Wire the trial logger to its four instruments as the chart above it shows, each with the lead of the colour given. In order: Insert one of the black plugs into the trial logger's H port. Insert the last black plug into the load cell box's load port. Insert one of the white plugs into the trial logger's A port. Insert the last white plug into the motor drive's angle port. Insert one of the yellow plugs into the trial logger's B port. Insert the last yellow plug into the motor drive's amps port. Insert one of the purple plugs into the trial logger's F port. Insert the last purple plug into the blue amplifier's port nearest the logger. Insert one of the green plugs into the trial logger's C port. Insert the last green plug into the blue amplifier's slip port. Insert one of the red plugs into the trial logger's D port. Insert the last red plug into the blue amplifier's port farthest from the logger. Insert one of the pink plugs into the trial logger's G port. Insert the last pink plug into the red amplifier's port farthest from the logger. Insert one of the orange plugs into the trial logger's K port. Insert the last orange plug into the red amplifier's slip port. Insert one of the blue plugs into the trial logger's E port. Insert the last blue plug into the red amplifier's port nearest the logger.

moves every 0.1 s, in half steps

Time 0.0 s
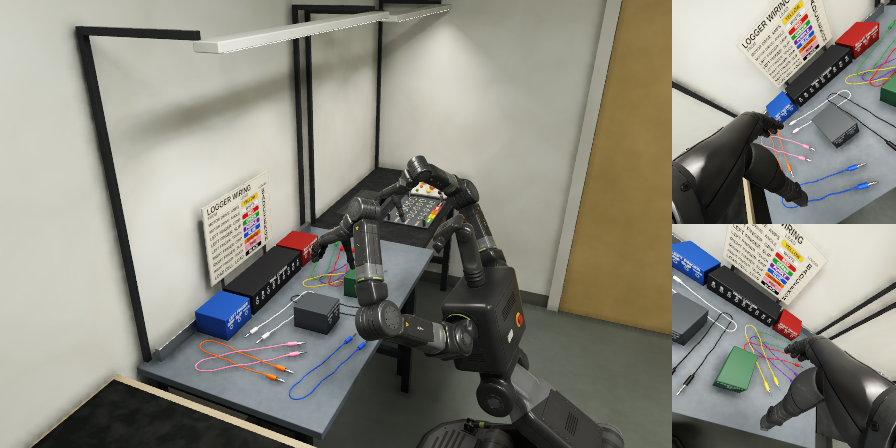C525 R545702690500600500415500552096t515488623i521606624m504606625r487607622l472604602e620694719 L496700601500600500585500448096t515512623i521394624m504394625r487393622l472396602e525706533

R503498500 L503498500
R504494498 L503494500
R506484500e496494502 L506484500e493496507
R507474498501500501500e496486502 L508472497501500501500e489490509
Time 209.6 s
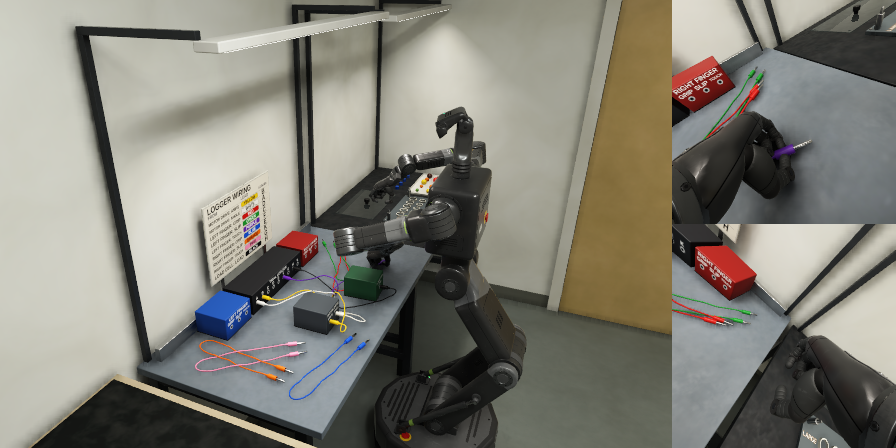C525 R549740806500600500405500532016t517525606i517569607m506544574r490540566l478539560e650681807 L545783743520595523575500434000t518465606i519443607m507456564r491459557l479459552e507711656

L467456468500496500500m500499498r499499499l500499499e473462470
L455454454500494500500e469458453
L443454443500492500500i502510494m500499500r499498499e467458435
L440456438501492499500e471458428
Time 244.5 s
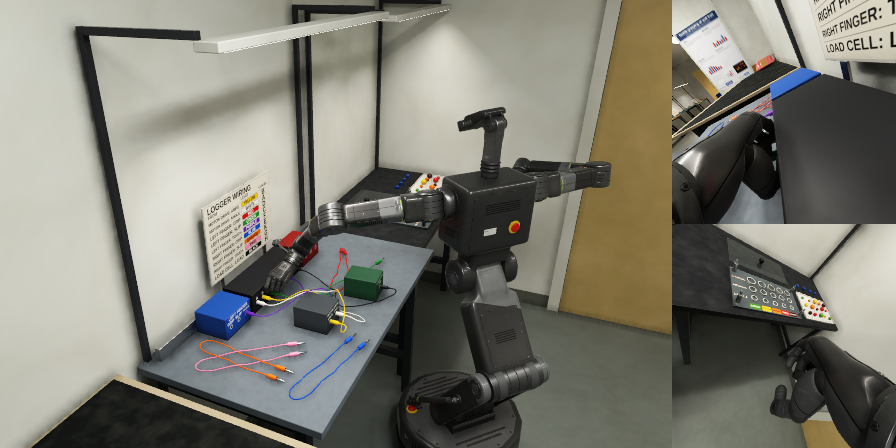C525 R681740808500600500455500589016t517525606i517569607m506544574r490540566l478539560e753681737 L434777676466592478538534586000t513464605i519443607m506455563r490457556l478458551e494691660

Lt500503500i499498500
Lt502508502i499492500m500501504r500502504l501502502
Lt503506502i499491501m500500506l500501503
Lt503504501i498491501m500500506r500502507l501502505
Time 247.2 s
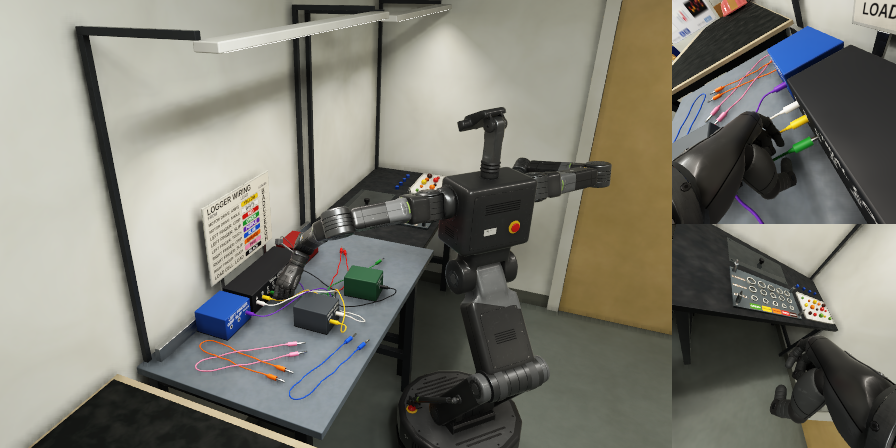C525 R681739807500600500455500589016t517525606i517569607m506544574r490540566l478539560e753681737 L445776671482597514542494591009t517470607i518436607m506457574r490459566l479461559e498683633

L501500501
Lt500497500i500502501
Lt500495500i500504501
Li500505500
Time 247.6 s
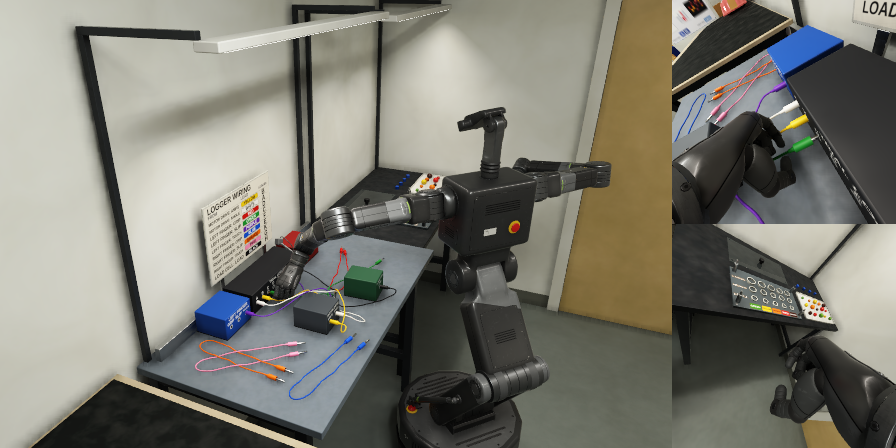C525 R681740807500600500455500589016t517525606i517569607m506544574r490540566l478539560e753681737 L445776670482597514542495591005t517467607i518438608m506457574r490459566l479461559e498683633

Li500506500
L500500500t500498500
hold
Lt500498500
Lt500501499i500501499
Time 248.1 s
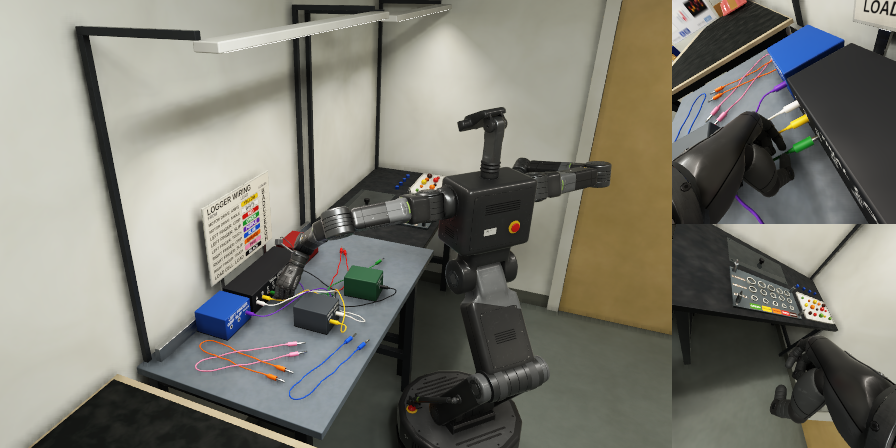C525 R681739807500600500455500589016t517525606i517569607m506544574r490540566l478539560e753681737 L445776670482597514542495591000t517464607i518443608m506457574r490459566l479461559e498683633

Lt501499498i501505498r500500499l500500499
Lt500499500i500501500r500501500l500500501
Lt500498499i500502499l500499500
Lt500499501i500498501r500500501l500500501
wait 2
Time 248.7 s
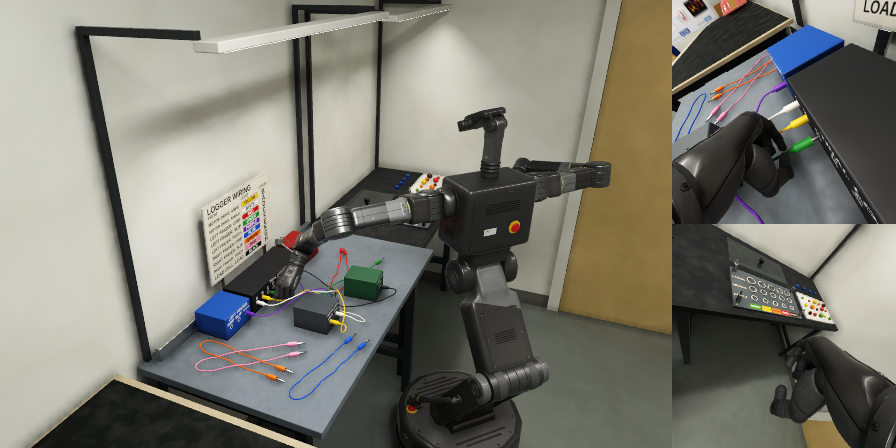C525 R681739807500600500455500589016t517525606i517569607m506544574r490540566l478539560e753681737 L445776670482597514542495591000t518463606i519444608m506457574r490460566l479461560e498683633

L493498505
L488498508
L483498509
L483498509
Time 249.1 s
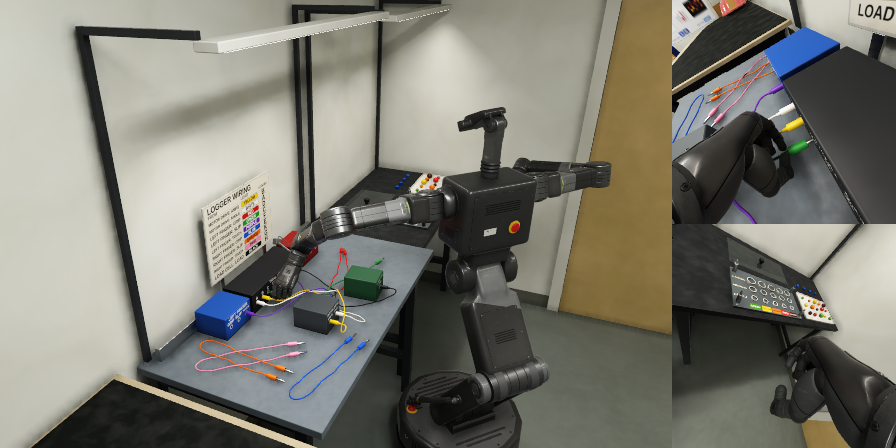C525 R681739807500600500455500589016t517525606i517569607m506544574r490540566l478539560e753681737 L443776671482597514542494591000t518463606i519444608m506457574r490460567l479461560e498683634

L483498509
L482498511
L477498514501500501500
L472500516
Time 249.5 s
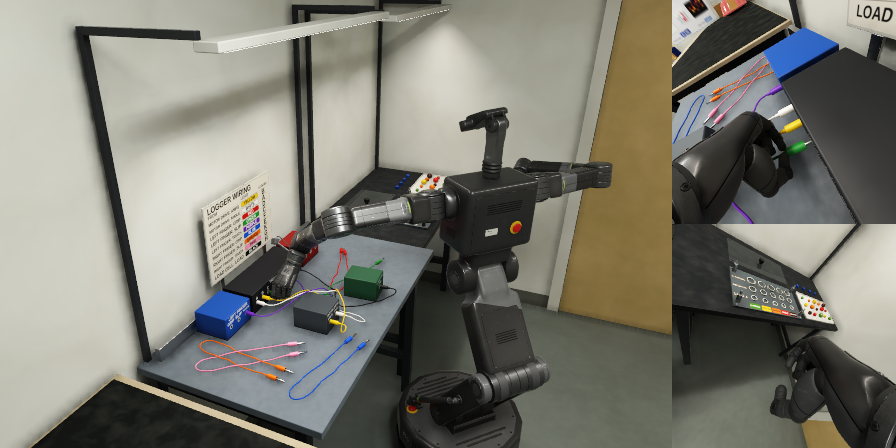C525 R681740807500600500455499589016t517525606i517569607m506544574r490540566l478539560e753681737 L442776671483598514541495591000t517463606i519444608m506457574r490460567l479461560e497684636

L472500516
hold
Lt505499500i499500499
Lt507498501
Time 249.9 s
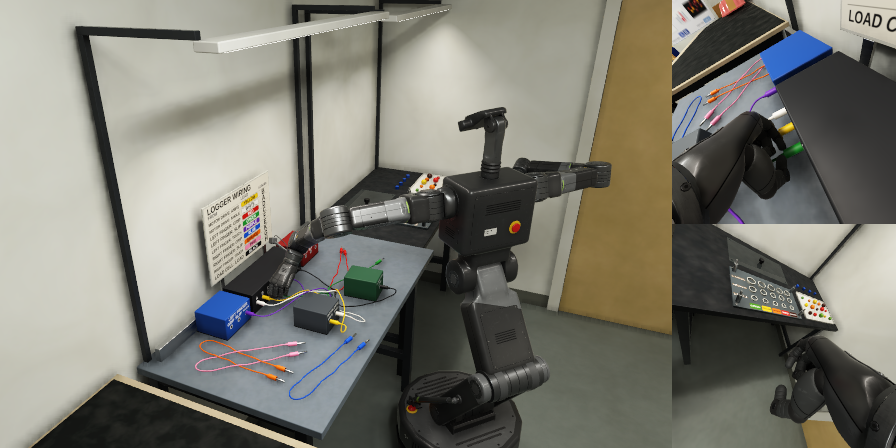C525 R681740808500600500455500589016t517525606i517569607m506544574r490540566l478539560e753681738 L440776673482597514541495591000t512464606i519443608m506457574r490460567l479461560e497684638

Lt509498501
Lt507499500i500501499
L490500508t506497499i501504499m500500499r500500498l500500499
L488500508t504495497i501506497m500500497r500500497l501500497
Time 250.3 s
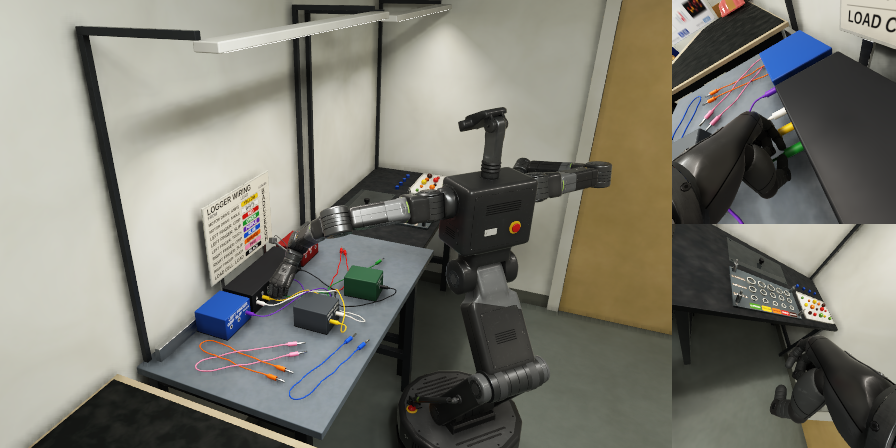C525 R681740807500600500455500589016t517525606i517569607m506544574r490540566l478539560e753681737 L439776673482597514542495591000t514464606i519443608m506457573r490460566l479461559e496684638

Lt504493496i501507496r500500497
Lm500500497r500500497l501499497
Lt504493497i501506497m500500497r500500497l501500497
Lm500500497r500500497
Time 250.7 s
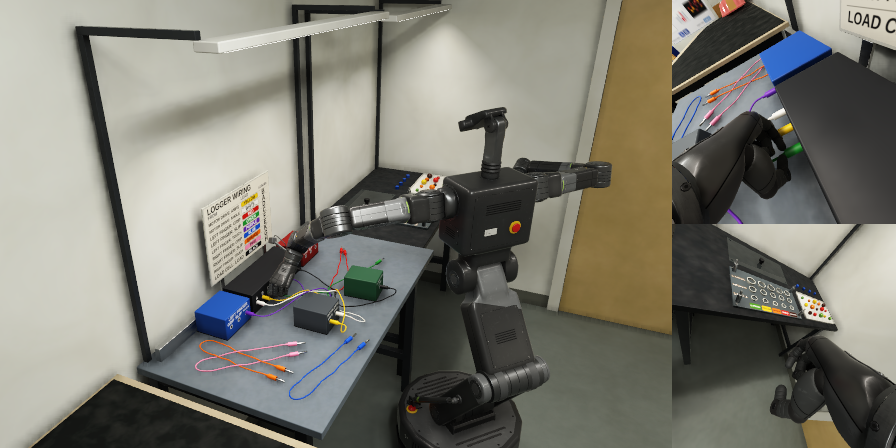C525 R681740807500600500455500589016t517525606i517569607m506544574r490540566l478539560e753681737 L439776673482597514541495591000t513464606i519444608m506456569r490460562l479461555e496684638

Lm500500497r500500497l500500498
L495500506m500500497r500500497l500500498
L500500503t504494497m500500497l500500498
L503500500i501505497m500500497r500499498l500499498
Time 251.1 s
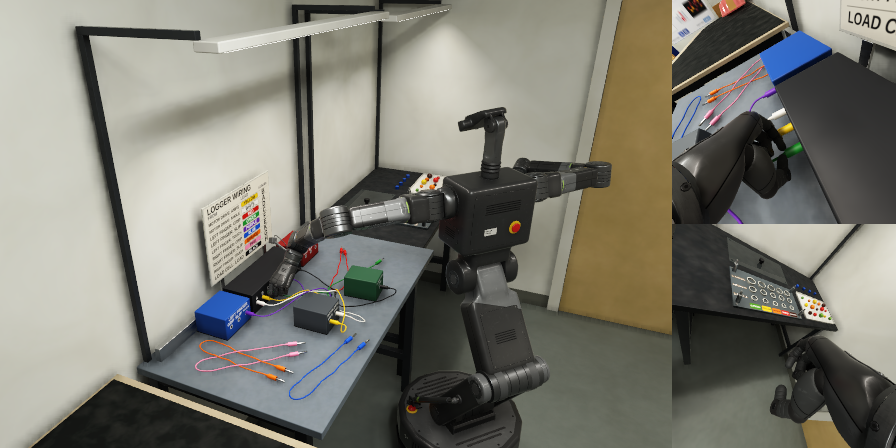C525 R681740807500600500455500589016t517525606i517569607m506544574r490540566l478539560e753681737 L439776673482597514541494591000t514464606i519443608m507456565r491460559l479461553e496684638

hold
Lt503495498m500499498r499499498
Lr499499499l500499499
Lt502495498i501504498m500499499
Lt501497499i500503499
Lt500499500i500501500
Lt500501500i500499500l500501501
Lt500502500i500498500
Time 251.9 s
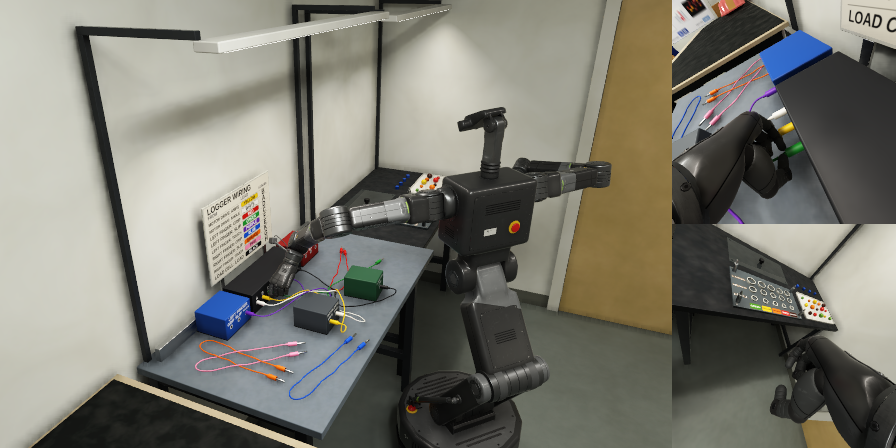C525 R681739807500600500455500589016t517525606i517569607m506544574r490540566l478539560e753681737 L439776673482597514542494591000t515464606i518443608m507455563r490459557l478459551e497684637

Lt500503500i500497500
Lt500503500r500501500
Lt501506500i499493500m500501502r500501501l501500501
Lt502506501i499491500m500501506r500501504l501501502
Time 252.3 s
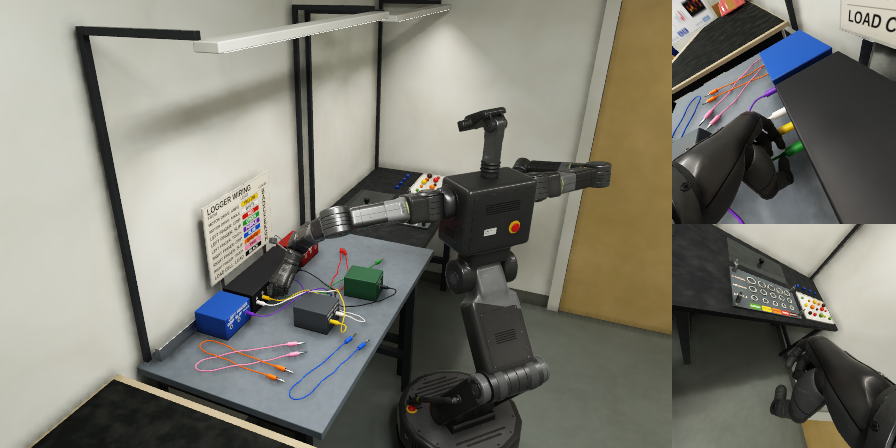C525 R681740807500600500455500589016t517525606i517569607m506544574r490540566l478539560e753681737 L440776673482597514542494591006t515469606i518440607m507456564r490460558l478460553e497684637

Li499490500l501501505
Li499491500m500500506
Li499493501m500500506r500499504l500501503
L500494497t501500500r500500504l500500502
